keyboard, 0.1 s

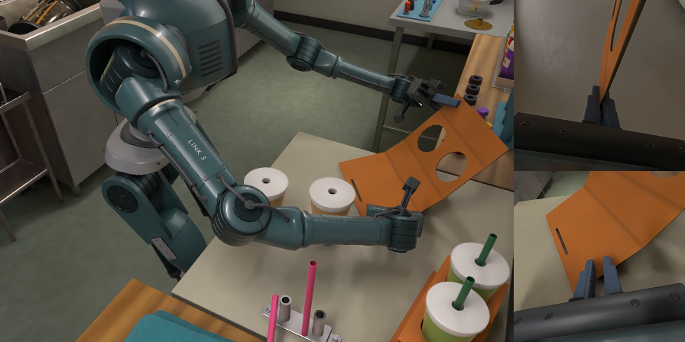R 299 720 727, 19 56 80, 97 0 -23, 13. L 487 568 949, 35 -31 -88, 78 62 9, 2. Base. Camera 1531, 0 63 77, 100 0 0

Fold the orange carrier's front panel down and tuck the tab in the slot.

R> d1 f5 L> a9 f1 s1 i1 l5 z2
